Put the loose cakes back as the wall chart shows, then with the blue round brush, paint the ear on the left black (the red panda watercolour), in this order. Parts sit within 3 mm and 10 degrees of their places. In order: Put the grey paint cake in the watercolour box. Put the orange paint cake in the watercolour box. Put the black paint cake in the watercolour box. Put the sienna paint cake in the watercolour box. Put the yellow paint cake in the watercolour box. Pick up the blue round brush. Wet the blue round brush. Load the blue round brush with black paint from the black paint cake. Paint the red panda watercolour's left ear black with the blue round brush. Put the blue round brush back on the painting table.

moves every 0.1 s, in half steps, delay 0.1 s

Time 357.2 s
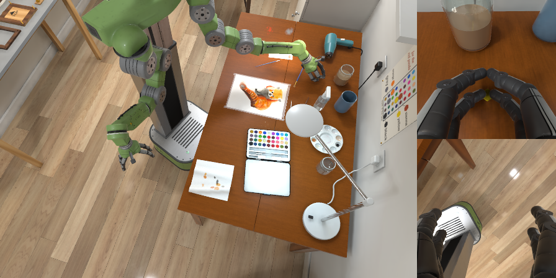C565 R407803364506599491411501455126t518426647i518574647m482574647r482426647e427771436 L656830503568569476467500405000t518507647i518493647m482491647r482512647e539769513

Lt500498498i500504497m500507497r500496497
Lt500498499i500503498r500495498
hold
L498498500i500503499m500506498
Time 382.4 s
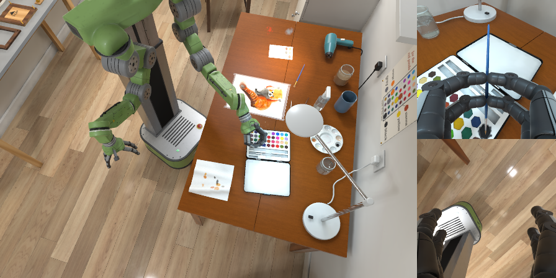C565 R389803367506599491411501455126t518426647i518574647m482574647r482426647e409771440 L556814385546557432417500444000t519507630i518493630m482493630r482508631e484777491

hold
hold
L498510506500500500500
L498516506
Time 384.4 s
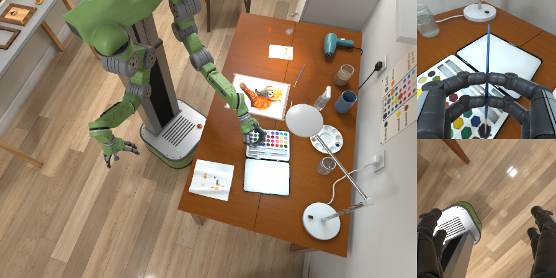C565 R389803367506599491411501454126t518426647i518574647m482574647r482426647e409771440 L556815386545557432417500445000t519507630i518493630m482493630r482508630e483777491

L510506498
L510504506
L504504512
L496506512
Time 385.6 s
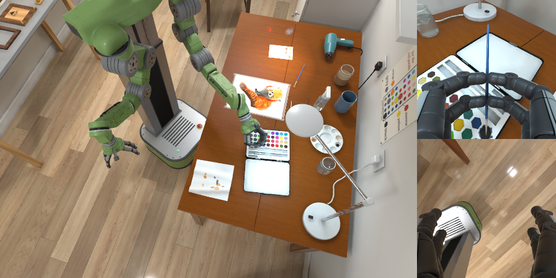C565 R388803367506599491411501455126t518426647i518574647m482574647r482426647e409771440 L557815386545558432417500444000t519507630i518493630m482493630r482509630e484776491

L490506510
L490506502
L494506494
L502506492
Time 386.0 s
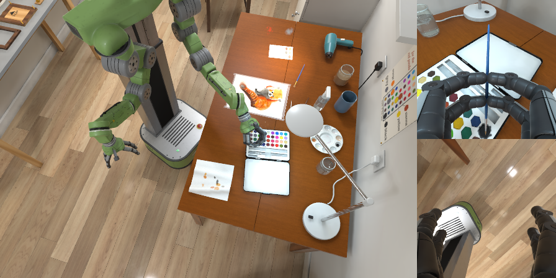C565 R389803367506599491411501454126t518426647i518574647m482574647r482426647e409771440 L556815386545558432417500445000t519507630i518493630m482493630r482508630e483777491

L510504496
L510504506
L504504512
L496506512
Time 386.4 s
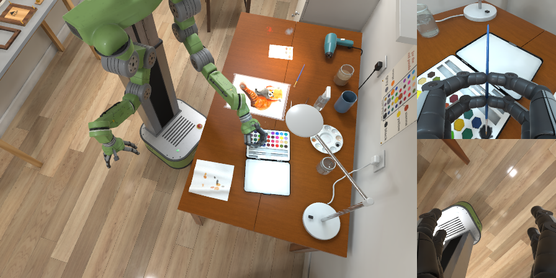C565 R388803367506599491411501455126t518426647i518574647m482574647r482426647e409771440 L557815386545558432417500444000t519507630i518493630m482493630r482509630e484776491

L490506508
L490506502
L494506494
L502506494
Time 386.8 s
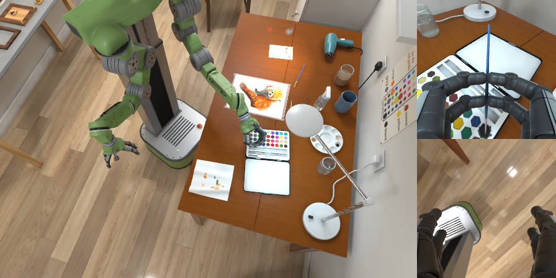C565 R389803367506599491411501454126t518426647i518574647m482574647r482426647e409771440 L556815386545557432417500445000t519507630i518493630m482493630r482508630e483777491

L508506498
L508504506
L506504512
L498502512
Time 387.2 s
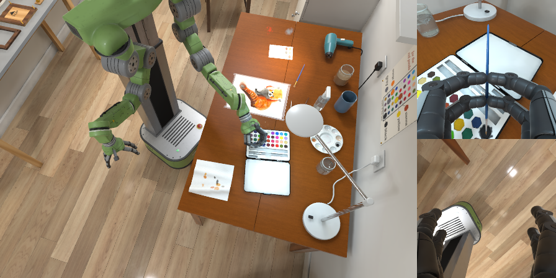C565 R388803367506599491411501455126t518426647i518574647m482574647r482426647e409771440 L557815386545558432417500444000t519507630i518493630m482493630r482509630e484776491

L494498512
L506478520500496498500
L529454533500492500500
L557448555500486500500
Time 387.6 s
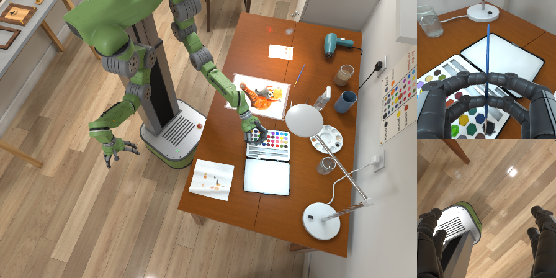C565 R389803367506599491411501454126t518426647i518574647m482574647r482426647e409771440 L559810390547558433419500442000t519507630i518493630m482493631r482509631e483776493

L578458574500480498500
L582470588500478498500
L582480594500478500500
L578488600500476500500
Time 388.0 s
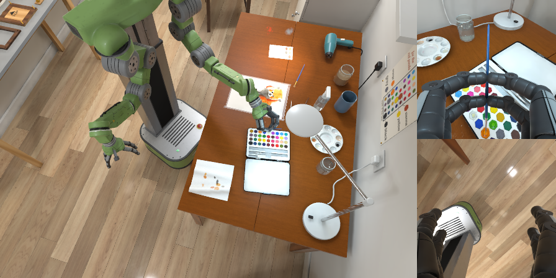C565 R389803367506599491411501455126t518426647i518574647m482574647r482426647e409771440 L577803408557558441428500430000t519507630i518493630m482493631r482509631e485774497

L572490602500474500500
L566494606500474500500
L563498611502476498500
L557502615502476498500
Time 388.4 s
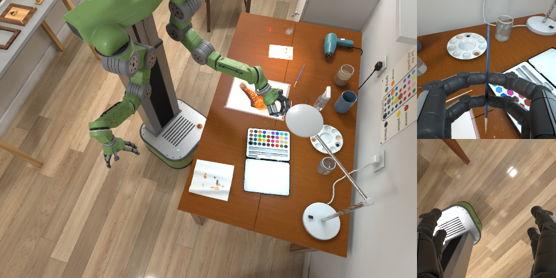C565 R389803367506599491411501454126t518426647i518574647m482574647r482426647e409771440 L592802432567557452442500419000t519507630i518493630m482493631r482509631e486774502

L551506617500476500500
L545510617500476500500t499486489i501525475m501523483r501476483
L539514619502476500500
L533522619502476500500
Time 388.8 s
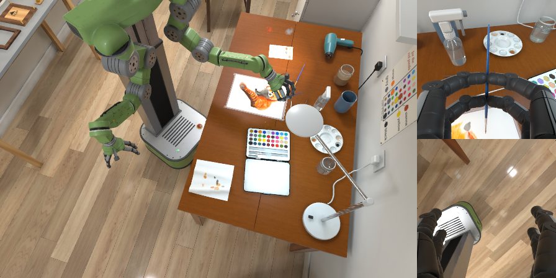C565 R389803367506599491411501454126t518426647i518574647m482574647r482426647e409771440 L603804458573558465457500410000t518508630i518493630m482493631r482508631e485775507

L529528615500478498500
L520538602500480498500
L512546582502484500500
L505546552502490500500
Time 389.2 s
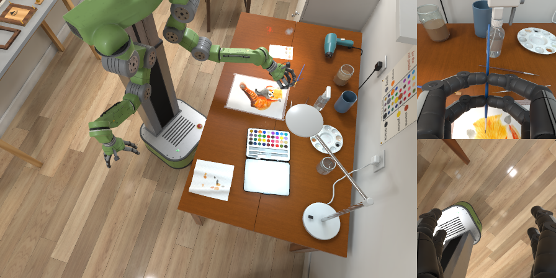C565 R389803367506599491411501455126t518426647i518574647m482574647r482426647e409771440 L608812480578558475470500405000t517508630i518493630m482493631r482508631e483777510

L503538526
L500522510
L498508502500498500500
hold
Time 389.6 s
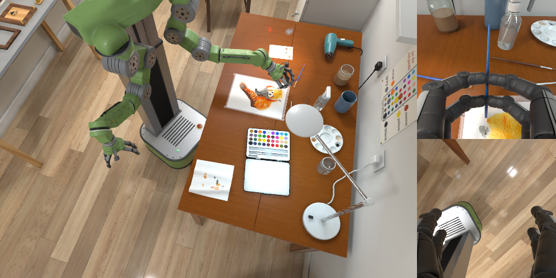C565 R389803367506599491411501455126t518426647i518574647m482574647r482426647e409771440 L608818483578558477472500404000t517508630i518493630m482493631r482508631e483779511

hold
L500494502
L500490502
hold
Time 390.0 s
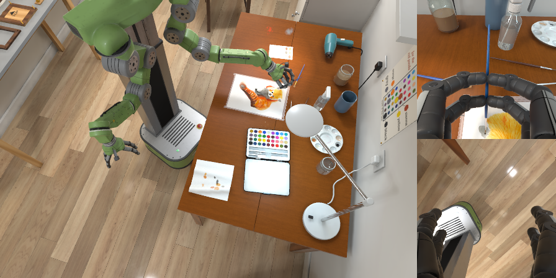C565 R389803367506599491411501454126t518426647i518574647m482574647r482426647e409771440 L608817483578558477472500404000t517508630i518493630m482493631r482508631e483778510

hold
L500500502
L502502502
L504500504
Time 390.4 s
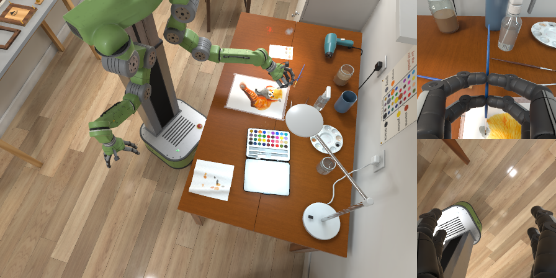C565 R389803367506599491411501454126t518426647i518574647m482574647r482426647e409771440 L608817483578558477472500404000t517508630i518493630m482493631r482508631e483778510

L504500504
L504500504
L504500504
hold
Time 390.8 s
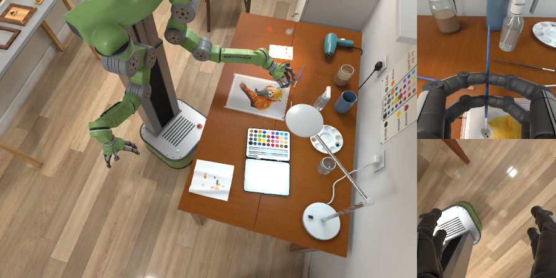C565 R389803367506599491411501455126t518426647i518574647m482574647r482426647e409771440 L610818484578558477472500404000t517508630i518493630m482493631r482508631e484778510

L502500502
L504500504
L504500504
hold
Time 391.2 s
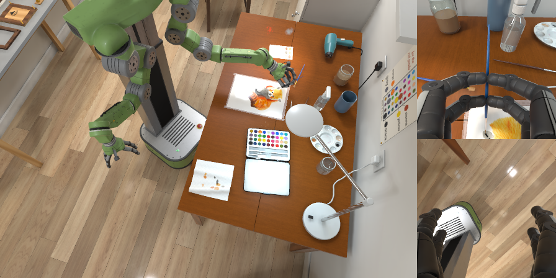C565 R389803367506599491411501454126t518426647i518574647m482574647r482426647e409771440 L611818485578558477472500404000t517508630i518493630m482493631r482508631e485778510

hold
hold
L496498500
L492498498
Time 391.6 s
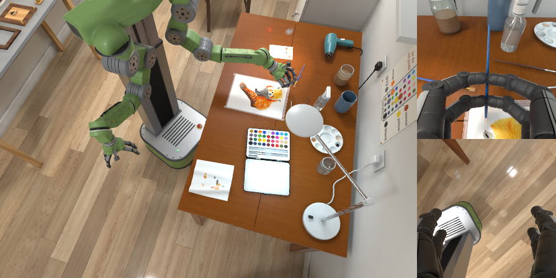C565 R389803367506599491411501454126t518426647i518574647m482574647r482426647e409771440 L611818485578558477472500404000t517508630i518493630m482493631r482508631e485778510

L490500494
L492498494
L492498494
L492498494
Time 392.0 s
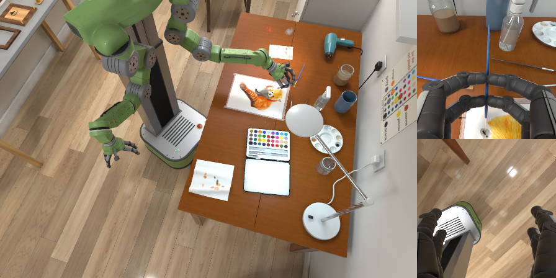C565 R389803367506599491411501454126t518426647i518574647m482574647r482426647e409771440 L609818483578558477472500404000t517508630i518493630m482493631r482508631e484779510

hold
L498498500
L502498500
L506498500
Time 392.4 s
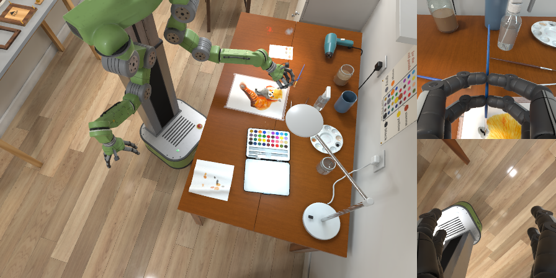C565 R389803367506599491411501454126t518426647i518574647m482574647r482426647e409771440 L609818483578558477472500404000t517508630i518493630m482493631r482508631e484779510

L506498502
L504500506
L502500508
L500498510
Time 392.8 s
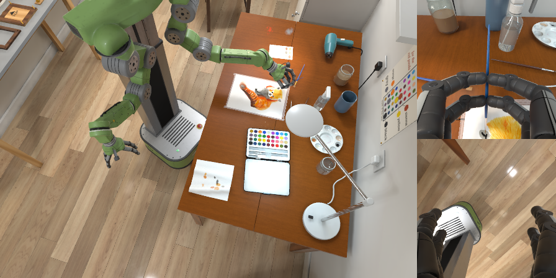C565 R389803367506599491411501455126t518426647i518574647m482574647r482426647e409771440 L610818483578558477472500404000t517508630i518493630m482493631r482508631e485778510

L496498508
L494498502
L492500498
L490500498
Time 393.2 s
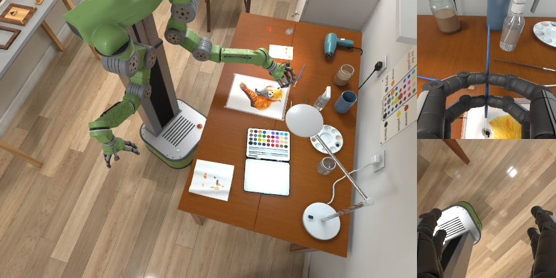C565 R389803367506599491411501455126t518426647i518574647m482574647r482426647e409771440 L609818484578558477472500404000t517508630i518493630m482493631r482508631e484779511

L490498496t501485488
L494498492
L500498492
L506498494
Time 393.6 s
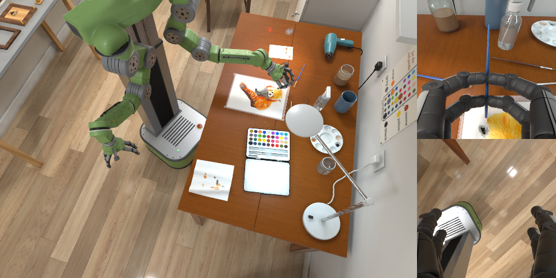C565 R389803367506599491411501455126t518426647i518574647m482574647r482426647e409771440 L608818483578558477472500404000t518508630i518493630m482493631r482509631e483779510

L510498498
L510498502
L506498508
L504498512
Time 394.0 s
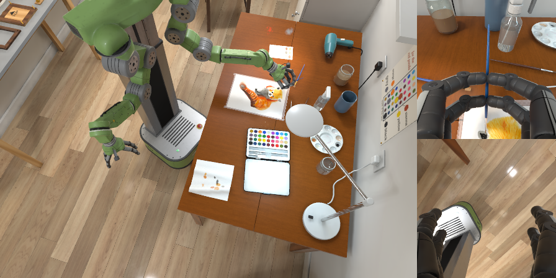C565 R389803367506599491411501454126t518426647i518574647m482574647r482426647e409771440 L610818483578558477472500404000t518508630i518493630m482493631r482509631e485778510

L502500512
L500500512
L494500506
L488500502
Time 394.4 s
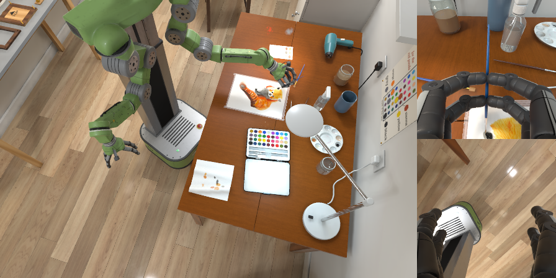C565 R389803367506599491411501455126t518426647i518574647m482574647r482426647e409771440 L610818485578558477472500404000t518508630i518493630m482493631r482509631e485778511

L486498498
L486498498
L488498494
L492498492
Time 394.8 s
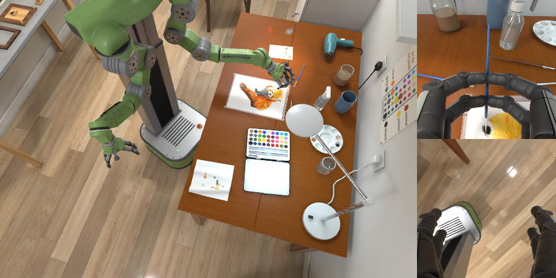C565 R389803367506599491411501455126t518426647i518574647m482574647r482426647e409771440 L608818484578558477472500404000t518508630i518493630m482493631r482509631e483779511

L498498490
L502498490
L506498492
L510498496
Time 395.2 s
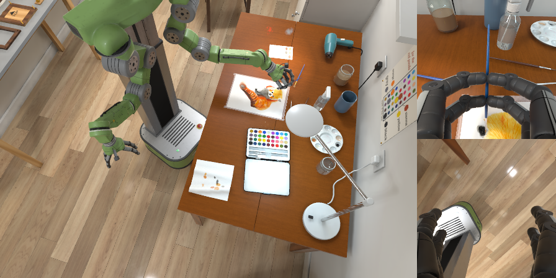C565 R389803367506599491411501454126t518426647i518574647m482574647r482426647e409771440 L608818482578558477472500404000t518508630i518493630m482493631r482509631e483779510

L510498500
L508498504
L506498504
hold
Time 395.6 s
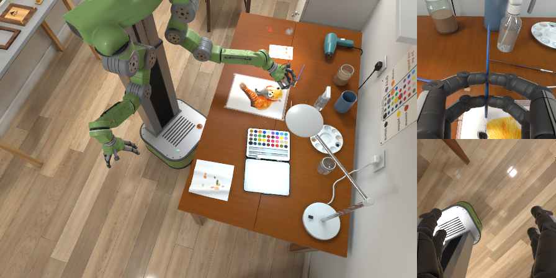C565 R389803367506599491411501455126t518426647i518574647m482574647r482426647e409771440 L610818482578558477472500404000t518508630i518493630m482493631r482509631e485778510

L498500502
hold
hold
hold
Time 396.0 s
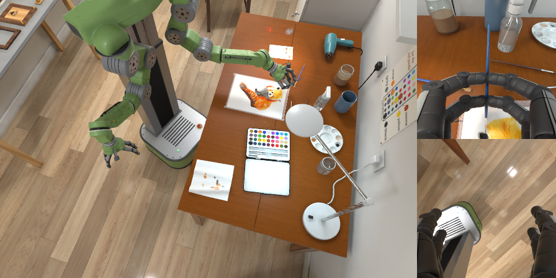C565 R389803367506599491411501454126t518426647i518574647m482574647r482426647e409771440 L610818482578558477472500404000t518508630i518493630m482493631r482509631e485778510

L500498506
L502498510
L504498510
L502500510
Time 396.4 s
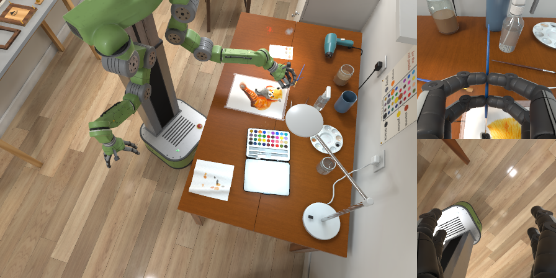C565 R389803367506599491411501455126t518426647i518574647m482574647r482426647e409771440 L611818484578558477472500404000t518508630i518493630m482493631r482509631e486778510

L502500510
L500498510
L494498506
L490498502
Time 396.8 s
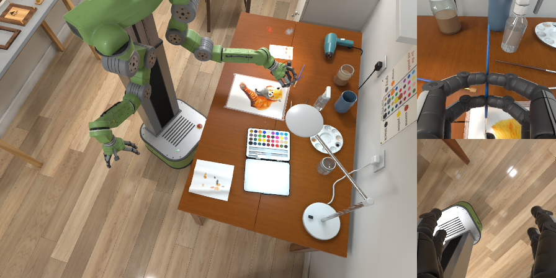C565 R389803367506599491411501455126t518426647i518574647m482574647r482426647e409771440 L611818485578558477472500404000t518508630i518493630m482493631r482509631e486778511

L488498500
L490498500
L492500498
L492500498
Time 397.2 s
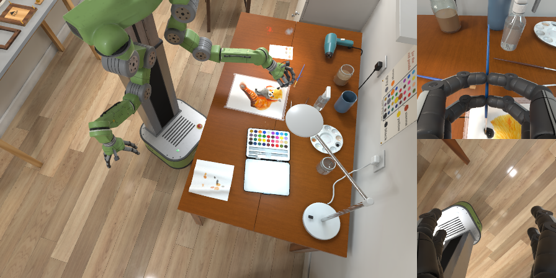C565 R389803367506599491411501454126t518426647i518574647m482574647r482426647e409771440 L609818485578558477472500404000t518508630i518493630m482493631r482509631e484779511

L490498498
L488498496
L490498494
L492498492
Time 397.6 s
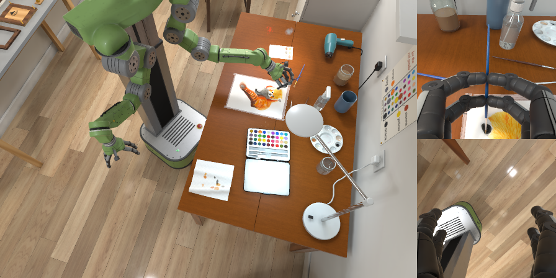C565 R389803367506599491411501455126t518426647i518574647m482574647r482426647e409771440 L607818484578558477472500404000t518508630i518493630m482493631r482509631e482779511

L498498494
L504500496
L504500494
L500498492
